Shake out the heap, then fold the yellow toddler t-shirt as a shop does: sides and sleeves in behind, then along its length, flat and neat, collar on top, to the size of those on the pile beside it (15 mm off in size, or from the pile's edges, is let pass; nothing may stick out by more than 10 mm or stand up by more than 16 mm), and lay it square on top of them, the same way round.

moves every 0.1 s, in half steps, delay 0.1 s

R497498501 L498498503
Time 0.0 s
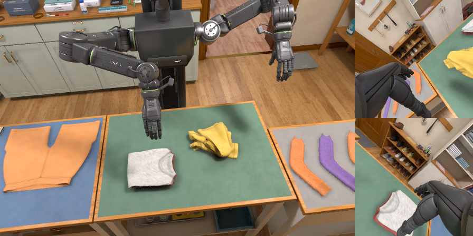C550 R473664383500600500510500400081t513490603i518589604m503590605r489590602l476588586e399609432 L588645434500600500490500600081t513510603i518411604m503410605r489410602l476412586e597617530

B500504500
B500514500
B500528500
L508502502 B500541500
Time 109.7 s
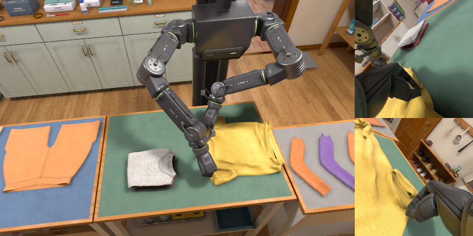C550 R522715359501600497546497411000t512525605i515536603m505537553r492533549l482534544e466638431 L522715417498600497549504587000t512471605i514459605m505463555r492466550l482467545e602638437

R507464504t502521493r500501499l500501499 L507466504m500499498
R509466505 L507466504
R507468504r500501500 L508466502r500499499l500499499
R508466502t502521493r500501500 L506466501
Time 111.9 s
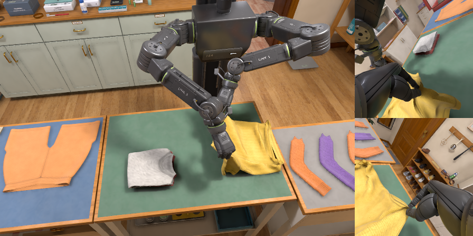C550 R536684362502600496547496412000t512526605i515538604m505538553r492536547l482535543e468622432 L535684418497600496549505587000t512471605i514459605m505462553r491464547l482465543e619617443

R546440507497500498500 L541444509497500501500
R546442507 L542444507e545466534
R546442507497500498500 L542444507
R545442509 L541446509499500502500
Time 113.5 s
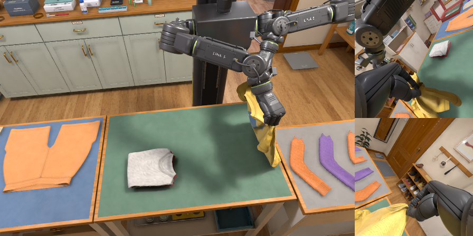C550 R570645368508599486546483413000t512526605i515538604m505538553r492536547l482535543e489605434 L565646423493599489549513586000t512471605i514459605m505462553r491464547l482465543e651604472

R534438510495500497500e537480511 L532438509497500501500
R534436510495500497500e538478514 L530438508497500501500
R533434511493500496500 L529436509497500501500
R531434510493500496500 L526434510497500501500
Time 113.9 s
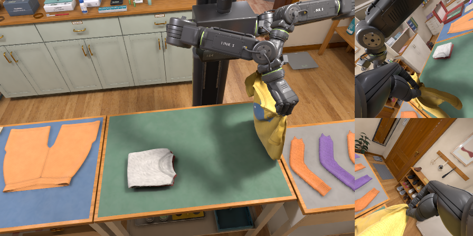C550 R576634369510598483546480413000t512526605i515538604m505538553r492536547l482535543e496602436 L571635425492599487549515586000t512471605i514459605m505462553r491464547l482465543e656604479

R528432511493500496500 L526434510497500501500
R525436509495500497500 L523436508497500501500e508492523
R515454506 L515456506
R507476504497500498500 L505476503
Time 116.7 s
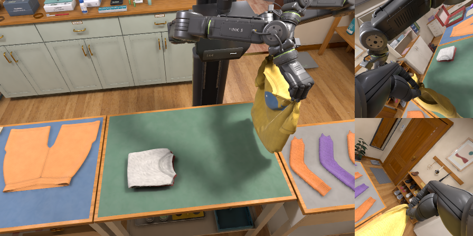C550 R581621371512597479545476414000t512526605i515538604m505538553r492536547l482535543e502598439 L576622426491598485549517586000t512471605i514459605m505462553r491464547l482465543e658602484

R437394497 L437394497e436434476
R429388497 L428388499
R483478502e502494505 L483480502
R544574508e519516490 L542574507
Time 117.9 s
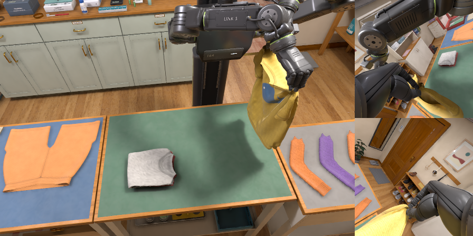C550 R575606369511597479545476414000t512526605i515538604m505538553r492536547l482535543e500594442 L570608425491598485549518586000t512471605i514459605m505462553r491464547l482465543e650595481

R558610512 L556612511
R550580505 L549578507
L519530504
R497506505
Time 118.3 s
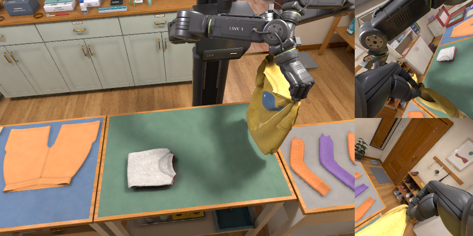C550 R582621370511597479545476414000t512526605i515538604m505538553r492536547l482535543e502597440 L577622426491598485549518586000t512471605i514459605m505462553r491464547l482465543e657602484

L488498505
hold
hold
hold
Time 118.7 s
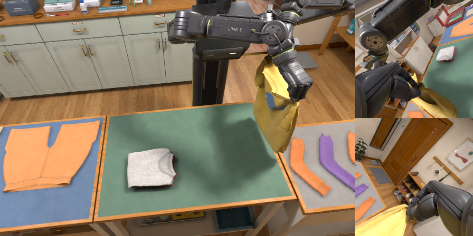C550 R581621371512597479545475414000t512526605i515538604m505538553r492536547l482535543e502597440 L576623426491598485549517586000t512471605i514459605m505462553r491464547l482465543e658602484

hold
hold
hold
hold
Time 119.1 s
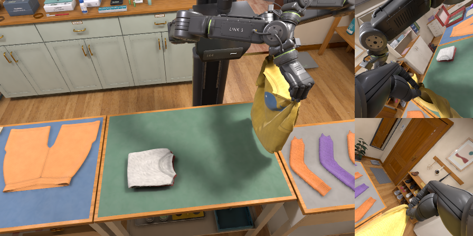C550 R582621371512597479545476414000t512526605i515538604m505538553r492536547l482535543e502597440 L576623426491598485549517586000t512471605i514459605m505462553r491464547l482465543e658602484

hold
hold
hold
hold
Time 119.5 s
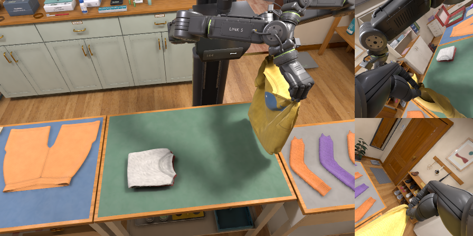C550 R582621371512597479545476414000t512526605i515538604m505538553r492536547l482535543e502597440 L576623426491598485549517586000t512471605i514459605m505462553r491464547l482465543e658602484

hold
hold
hold
hold
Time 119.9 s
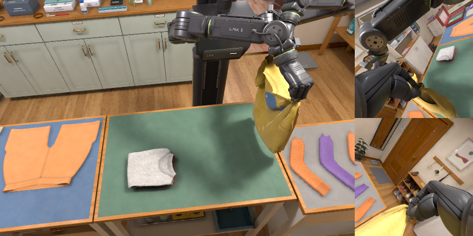C550 R582621371512597479545476414000t512526605i515538604m505538553r492536547l482535543e502597440 L576623426491598485549517586000t512471605i514459605m505462553r491464547l482465543e658602484

hold
hold
hold
hold
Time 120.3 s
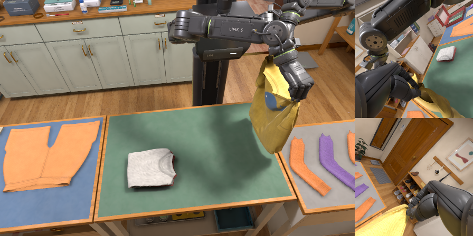C550 R582621371512597479545476414000t512526605i515538604m505538553r492536547l482535543e502597440 L576623426491598485549517586000t512471605i514459605m505462553r491464547l482465543e658602484

hold
hold
R501500503 L501500503
R517508503 L519508504
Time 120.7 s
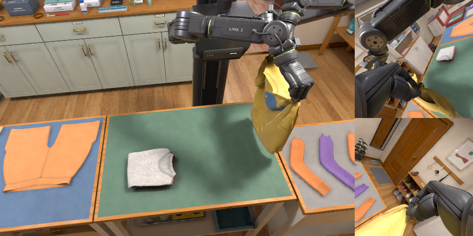C550 R582621371512597479545476414000t512526605i515538604m505538553r492536547l482535543e502597440 L576623426491598485549517586000t512471605i514459605m505462553r491464547l482465543e658602484

R537518504 L537520507
R543530505 L544530506
R538536505e532530488 L537534507
R519542504499500502500e512536482 L519540504501498498500
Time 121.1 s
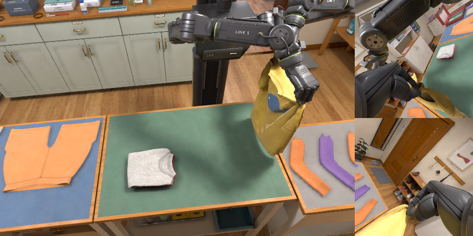C550 R588625371512597479545476414000t512526605i515538604m505538553r492536547l482535543e507599439 L582626427491598485549518586000t512471605i514459605m505462553r491464547l482465543e661607487

R502546501502500501500e501540478 L501544503
R488546500503500502500e490532481 L488548500502500497500
R484546500 L484546500504500497500
R477542501503500502500 L477542501
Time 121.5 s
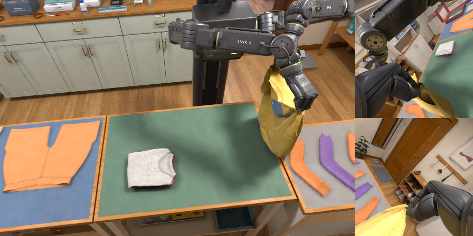C550 R588633371510597480545477414000t512526605i515538604m505538553r492536547l482535543e507605436 L583634427492599486548516586000t512471605i514459605m505462553r491464547l482465543e663610488

R468540500503500502500 L470538501504500497500
R458534497506500501500 L459534500e480484470
R452532496 L454534497
R450532495505500503500 L454532497503500499500
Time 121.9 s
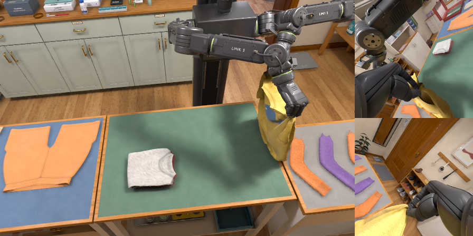C550 R583640370510598482545480413000t512526605i515538604m505538553r492536547l482535543e502607434 L578641426493599488549514586000t512471605i514459605m505462553r491464547l482465543e661610484

R451534498505500503500 L453532499503500499500
R455534498 L457532499504500497500
R457534499503500502500 L457532499
R457534499505500503500 L457532499
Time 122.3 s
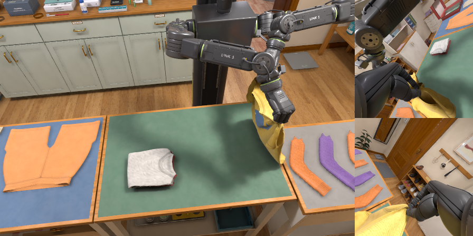C550 R575646369508598485546482413000t512526605i515538604m505538553r492536547l482535543e494610432 L571647426494599490549512587000t512471605i514459605m505462553r491464547l482465543e656607477

R455534498e471510495 L457532499503500499500
R458532497505500503500 L457534499
R456532496 L460532498503500499500
R458532497503500502500 L459534500e463494463
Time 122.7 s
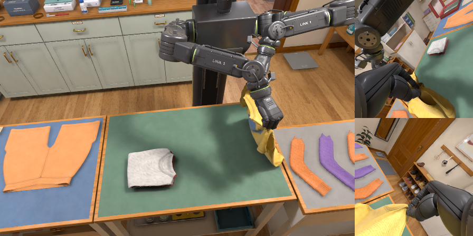C550 R568652369507599487546486412000t512526605i515538604m505538553r492536547l482535543e488612432 L563653425495599491549510587000t512471605i514459605m505462553r491464547l482465543e651606470

R457534499503500502500 L460532498501500498500
R457534499505500503500 L457532499501500498500
R457534499 L458534497503500499500
R458534497505500503500 L458534497503500499500
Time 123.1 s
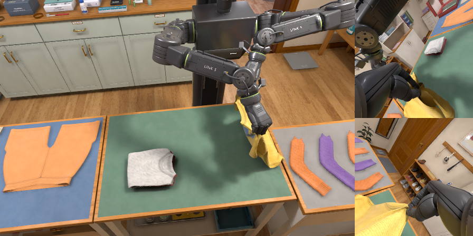C550 R561659368505599490546488412000t512526605i515538604m505538553r492536547l482535543e482614431 L556659424496600492549509587000t512471605i514459605m505462553r491464547l482465543e644604463

R460534498 L460534498
R462534499505500503500 L461534501
R460534498 L462534499500500500500
R460534498503500502500e476514503 L460534498501500498500
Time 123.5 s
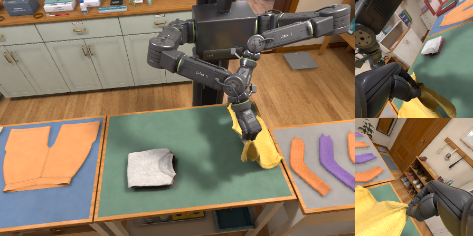C550 R554665367504600492546491412000t512526605i515538604m505538553r492536547l482535543e477617431 L549666423497600494549507587000t512471605i514459605m505462553r491464547l482465543e637606457

R460536498e476514503 L460534498
R460536498502500501500e476514503 L460534498503500499500
R460534498502500501500 L462534499
R460534498503500502500 L462536499
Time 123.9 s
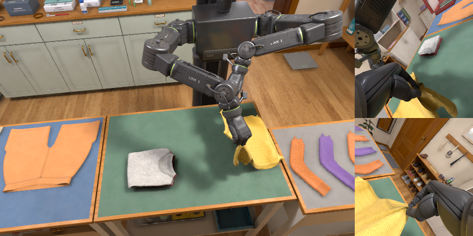C550 R546671366503600493546493412000t512526605i515538604m505538553r492536547l482535543e472620432 L542672423497600495549506587000t512471605i514459605m505462553r491464547l482465543e629608451

R460534498 L462536499500500500500e455516475
R462536499 L462536499
R462536499502500501500 L462534499500500500500
R462536499 L463534500
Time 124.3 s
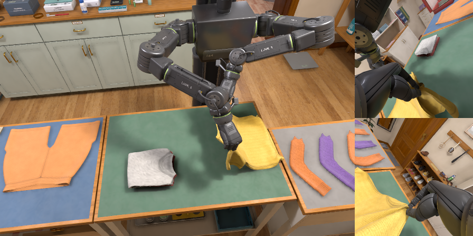C550 R539678366503600495546494412000t512526605i515538604m505538553r492536547l482535543e467623432 L535678422498600496549505587000t512471605i514459605m505462553r491464547l482465543e621611446

R462536499503500502500 L464534498501500498500
R462536499 L464536498
R464532498 L464534498
R475522500502500501500 L475524500
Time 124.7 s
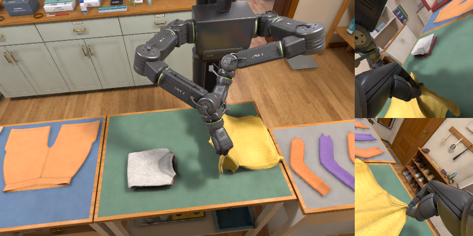C550 R532684365502600497546496411000t512526605i515538604m505538553r492536547l482535543e463626433 L529685421499600496549504587000t512471605i514459605m505462553r491464547l482465543e613615442

hold
hold
R503498504 L503498504
hold
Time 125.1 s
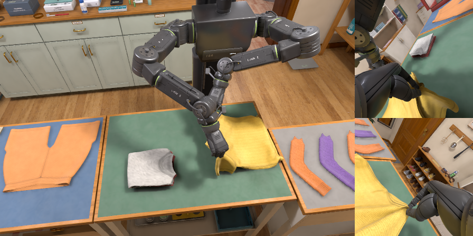C550 R530687365502600497546497411000t512526605i515538604m505538553r492536547l482535543e461628434 L526687421499600496549504587000t512471605i514459605m505462553r491464547l482465543e610618441

L501498503502500501500
hold
R503498502
R505498503
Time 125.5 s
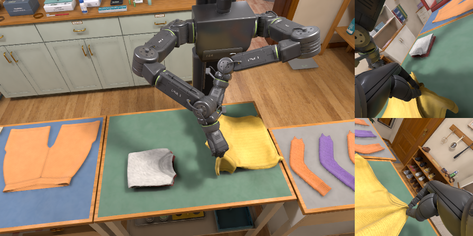C550 R530687365502600497546497411000t512526605i515538604m505538553r492536547l482535543e461628434 L526687421498600497549503587000t512471605i514459605m505462553r491464547l482465543e610618441

R505498503
hold
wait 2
R499498502 L499500502
R489500496 L489500496
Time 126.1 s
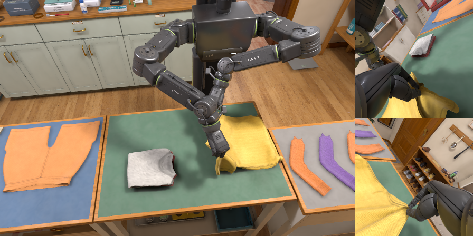C550 R530687365502600497546497411000t512526605i515538604m505538553r492536547l482535543e462628434 L526687421498600497549503587000t512471605i514459605m505462553r491464547l482465543e610618441

R478502490e497500501 L478502490500502500500
R469506485 L469504485
R467508486 L468506484498502499500
R467510489 L468508487e466506495
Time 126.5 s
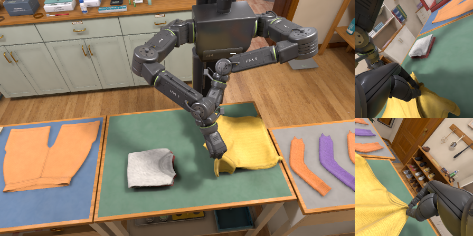C550 R527687363502600497546497411000t512526605i515538604m505538553r492536547l482535543e461628434 L523688420498600497549503587000t512471605i514459605m505462553r491464547l482465543e607619440

R469510490497502501500 L471510491497502501500e471508495
R472512493 L473512494e472510496
R472514496 L474514497499502502500
R473518499 L474518497500502500500
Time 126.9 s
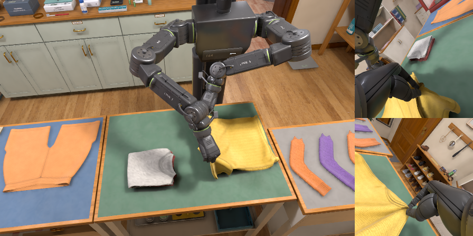C550 R522689361502600496546496411000t512526605i515538604m505538553r492536547l482535543e458630435 L517690417499600496550504586000t512471605i514459605m505462553r491464547l482465543e601620439

R475522500 L475520500500504500500
R477526501 L477524501
R478528502 L478528502499504502500e486536492
R479528504 L480530503499504502500e487554490
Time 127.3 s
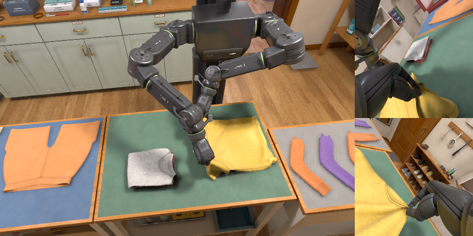C550 R517693360502600496546496411000t512526605i515538604m505538553r492536547l482535543e456632436 L513693416499600497552503585000t512471605i514459605m505462553r491464547l482465543e597623438

R481528505 L480530503e491562491
R481528505 L481528505500504500500e495566493
R483528506 L482528508e491564495
R483528511e496510500 L483528511500504500500e495566497
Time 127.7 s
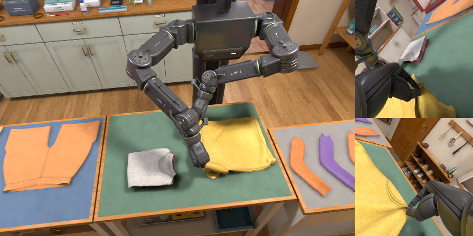C550 R513699360502600496546496411000t512526605i515538604m505538553r492536547l482535543e454634437 L509699417499600497554503584000t512471605i514459605m505462553r491464547l482465543e595632437

R483526514e491514504 L484530512499504502500e496566500
R484528516e490512506 L485528515499504502500e496566503
R486528517 L487528516499504502500e495562504
R490518513 L490518513e498542503
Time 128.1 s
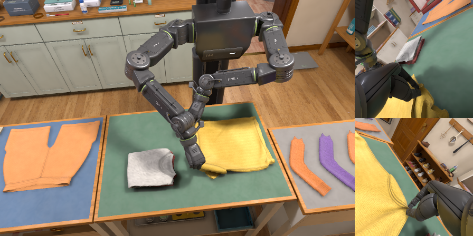C550 R510704362501600496546496411000t512526605i515538604m505538553r492536547l482535543e452637438 L506704418498600497556503583000t512471605i514459605m505462553r491464547l482465543e594644437

hold
hold
hold
hold
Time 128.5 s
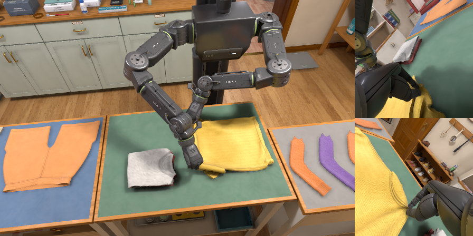C550 R508706363502600496546496411000t512526605i515538604m505538553r492536547l482535543e450638439 L504707420498600497557504582000t512471605i514459605m505462553r491464547l482465543e593649437

hold
hold
L505498503
hold
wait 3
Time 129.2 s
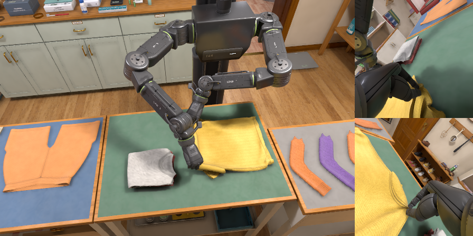C550 R508706363502600496546496411000t512526605i515538604m505538553r492536547l482535543e450638439 L505706420498600497557504582000t512471605i514459605m505462553r491464547l482465543e594649437

R495508504500498500500 L496508503
R490518506 L491518504e488528505
R485526506 L485526506e484540507
R485526506502500501500 L485528506e483544509
R487528507 L486528504e483540509
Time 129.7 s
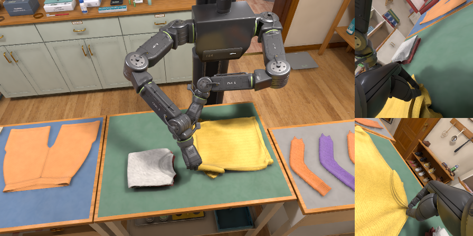C550 R507709364502600496546496412000t512526605i515538604m505538553r492536547l482535543e450639439 L503709420498600497557504582000t512471605i514459605m505462553r491464547l482465543e593652438

R490526506 L491526504e488538509
R494518503 L494518503500498500500e492528507
L498510503
R501502503
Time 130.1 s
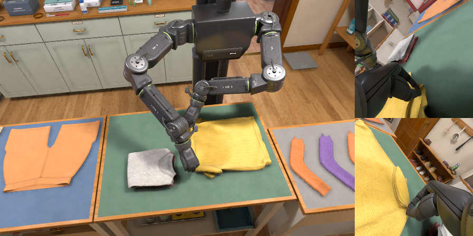C550 R505714364501600497546497411000t512526605i515538604m505538553r492536547l482535543e450641439 L501714420498600497557503582000t512471605i514459605m505462553r491464547l482465543e591658439

hold
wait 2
Li504519491
Rt502514495i502493496m500500502r500499501l500500501 Lt502486495i502510495m500500502r500500501l500500501
Rt501501499i499510501m500499506r500499503l500499502 Lt501501499i500493500m500500505r500501503l501502504
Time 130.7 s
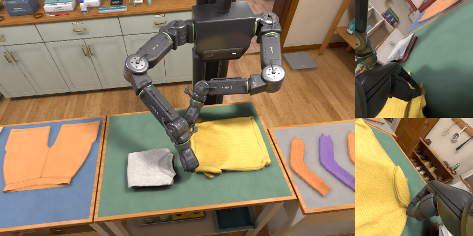C550 R504714364501600497546497411000t512526605i515538604m505538553r492536547l482535543e450641439 L501714420498600497556503583000t512471605i514459605m505462553r491464547l482465543e590659439

Rt500491500i498522502m500499507r500498507l501498506 Lt500511500i498480501m500501508r500502507l501503505
Rt500487500i495524501m500500505r500499505l500499504 Lt500515500i498479500r500501504l501502505
Ri497516500m500500504 Lm500501504r500500502
Rt500496500i497506499r500500502l500500501 Lt500505500i499495500m500500502r500500502l500500502
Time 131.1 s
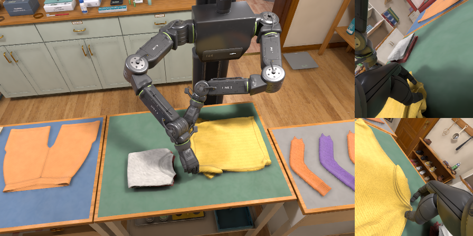C550 R504714364501600497546497411017t513518604i515560605m505537560r492534553l482534548e450641439 L501714420498600497556503583017t512481605i513440605m505463560r491466552l482467548e590659439

Ri498501500l500500501 Li500499500
Rr500500502l500500501 Lm500500501l500500501
Rl500500501 Lr500500502
R501498503l501499502
Rl501499501
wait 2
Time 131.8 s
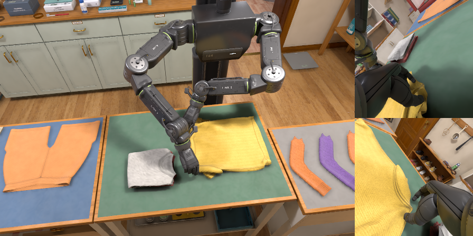C550 R504714364501600497546497411021t513516604i512563605m505536562r492534555l482533550e450641439 L501714420498600497556503583021t512484605i513437605m505464562r491466556l482467550e590659439

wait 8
R503460502502500501500 L503460502501502498500e504500500
R506424501503500502500 L508424502505502496500
R508406502505500503500 L518406501505498496500e515458490
R510416506 L531414501504494497500e526444487
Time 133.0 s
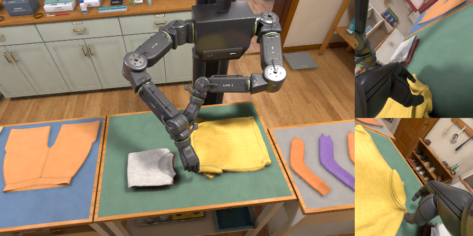C550 R505707364501600498546498411021t513516604i512563605m505536562r492534555l482533550e449638440 L501707420499600499557501582021t512484605i513437605m505464562r491466556l482467550e591658439

R510428510503502499500 L550426496501490498500e542430487
R511436513 L570436493500488500500e559414489
R511442517500502500500e495482504 L588442490500488500500e574396495
R509448521500502500500e493474508 L602446490500488500500e586390506
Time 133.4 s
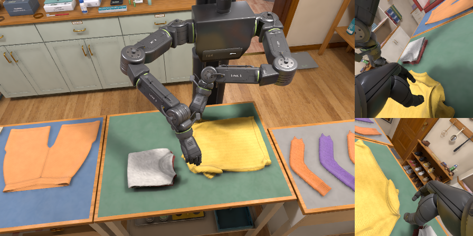C550 R506694365501600500545500411021t513516604i512563605m505536562r492534555l482533550e448632441 L510694419500600499552501585021t512484605i513437605m505464562r491466556l482467550e597647437

R510452524500502500500 L614448488501488498500e597412515
R511452525500502500500 L620452487503488499500e605438524
R512454527 L618456486503488499500
R512456527502502501500 L616458485501488498500
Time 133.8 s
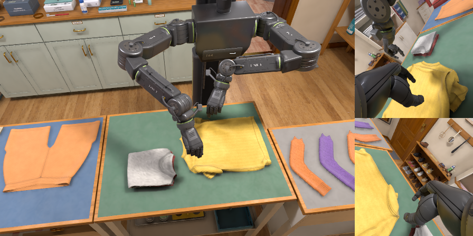C550 R508686369501600500544499410021t513516604i512563605m505536562r492534555l482533550e446627443 L530685417500600499546501589021t512484605i513437605m505464562r491466556l482467550e614631439

R512454527500504500500 L610460483501488498500
R512454527500506500500 L604462482501488498500
R513454530500506500500 L602464481501488498500e584482547
R514456533500506500500 L601466479501488498500e577482550
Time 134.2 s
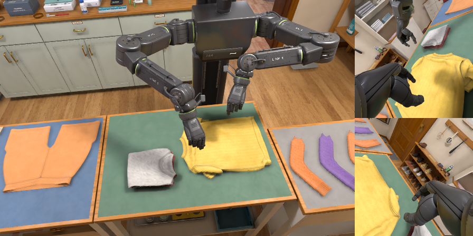C550 R510678374501600499542499409021t513516604i512563605m505536562r492534555l482533550e444624445 L548678414500600500540500592021t512484605i513437605m505464562r491466556l482467550e631627446

R515456536 L601466479500488500500
R514458537502506501500 L602468477500488500500
R515458538502506501500 L602470477500488500500
R516460541502506501500 L604472473501488498500
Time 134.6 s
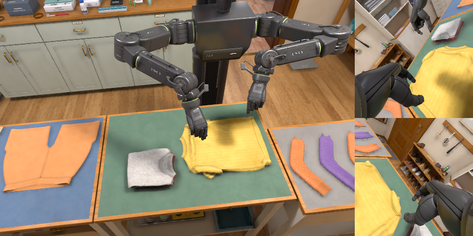C550 R512671379500600499539499408021t513516604i512563605m505536562r492534555l482533550e443621447 L566673410500600500533500594021t512484605i513437605m505464562r491466556l482467550e645625455

R517462544500506500500 L602476472501488498500
R515464543 L597478474501490498500e545498550
R510476531 L567486482498492499500
L534492492
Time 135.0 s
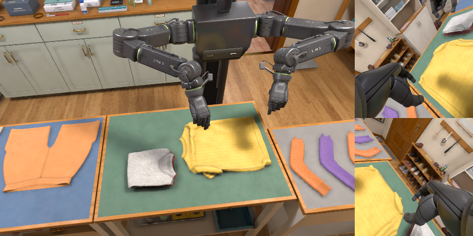C550 R515664386500600499536499407021t513516604i512563605m505536562r492534555l482533550e442617449 L584669405500600500527500596021t512484605i513437605m505464562r491466556l482467550e655626465

R502496505
hold
hold
hold
